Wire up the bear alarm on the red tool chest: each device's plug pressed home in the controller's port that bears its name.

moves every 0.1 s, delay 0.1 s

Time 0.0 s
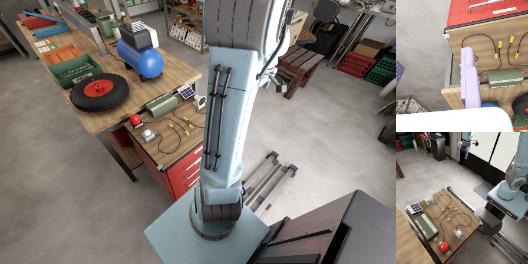C552 R555604380500600499427499432072e515517319

hold
R496504502
R489510504499500499500
R480517508497500498500
R473522511496500497497
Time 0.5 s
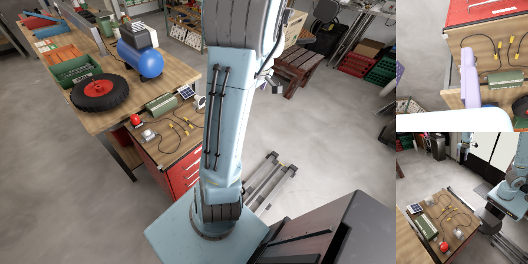C551 R550608382501600497427499432072e514518321

R468526513494501495500
R464530514492501493491
R463531515491501492500
R463531514490501491489
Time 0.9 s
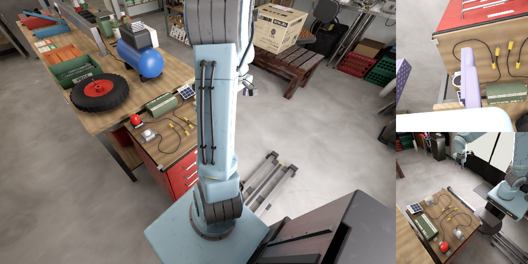C552 R536620388511598486426499433060e505523333

R463531514490501490500
R463532514489501490489
R464531514488501490500
R464532514488501490489
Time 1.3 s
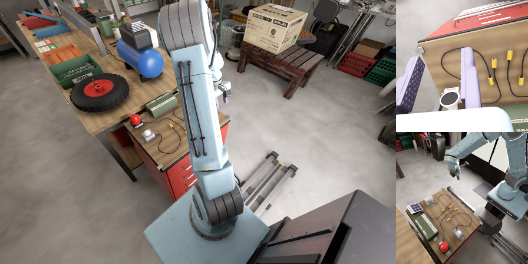C552 R520634394525592470425499434042e490536349

R464533514489501490500
R465532513490501490494
R466533513490501491500
R465534513490500492500
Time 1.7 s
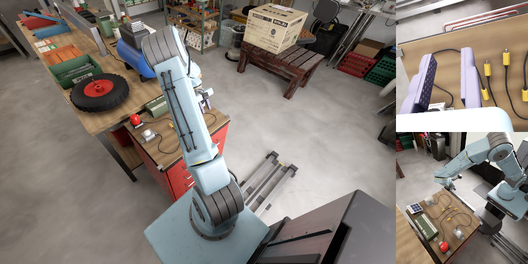C552 R505647400537581455423499436030e476554361

R466534513491500493500
R468533512494501494500e476548517
R471532511496501495500
R475530510497500497500
